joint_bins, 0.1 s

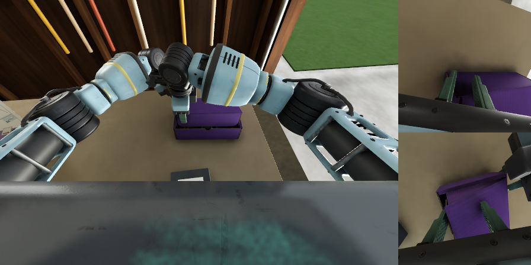R joints 90 3 -78 81 63 -95 -16, 494 53 983, 18 1 -98, 98 0 18, 61. L joints 85 13 -70 47 86 -75 28, 621 73 915, 1 -40 -91, -1 -91 40, 30. Torso joints 488. Base. Head 0 56. Camera 123 0 1399, 56 0 -83, 0 -100 0

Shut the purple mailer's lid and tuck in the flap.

126 131 122 140 116 130 138 138 128 128 128 128 128 128 128 70 128 128 128 128 128 128
